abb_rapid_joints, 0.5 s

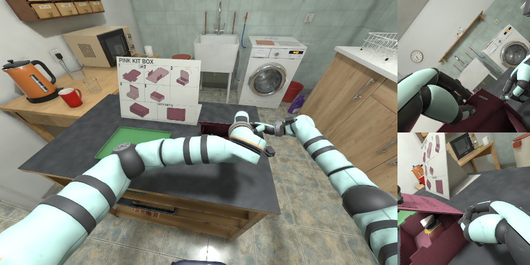R joints 57 43 -24 57 144 -87 29, 611 -178 46, -47 81 -34, 88 44 -16, 0, tips 28 66 79, 24 92 102, 4 33 54. L joints 85 13 -62 93 36 -109 112, 582 -126 133, 55 -7 -83, -83 10 -55, 0, tips 13 -34 104, 20 -44 104, 3 -45 104. Torso joints 157. Base. Head 2 31. Camera 209 2 470, 70 4 -71, 4 -100 -1
T_ROB_R: MoveAbsJ [57.4,42.9,-24.2,56.6,143.8,-87.3,29.0], vmax, fine, tool0;
T_ROB_R: g_MoveTo 0.0;
T_ROB_R: Set_thumb [27.5,65.9,79.5];
T_ROB_R: Set_index [24.4,92.4,102.4];
T_ROB_R: Set_middle [4.4,33.3,54.3];
T_ROB_L: MoveAbsJ [85.3,12.8,-62.1,93.5,35.6,-109.2,112.0], vmax, fine, tool0;
T_ROB_L: g_MoveTo 0.0;
T_ROB_L: Set_thumb [12.8,-33.6,103.5];
T_ROB_L: Set_index [19.8,-44.4,103.9];
T_ROB_L: Set_middle [3.4,-45.0,103.9];
Set_torso [157.1];
Set_base [0.0,0.0,0.0];
Set_head [2.3,31.4];

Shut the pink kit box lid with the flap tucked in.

T_ROB_R: MoveAbsJ [57.4,42.9,-24.1,56.6,143.8,-87.4,29.0], vmax, fine, tool0;
T_ROB_R: Set_thumb [27.6,65.0,79.8];
T_ROB_R: Set_index [24.3,92.4,102.4];
T_ROB_R: Set_middle [4.2,33.3,54.8];
T_ROB_L: MoveAbsJ [84.4,12.6,-63.4,94.3,33.3,-109.4,113.3], vmax, fine, tool0;
T_ROB_L: Set_thumb [15.5,-57.3,91.2];
T_ROB_L: Set_index [16.4,-31.4,97.4];
T_ROB_L: Set_middle [4.0,-37.5,100.5];
Set_base [0.0,-0.1,0.0];
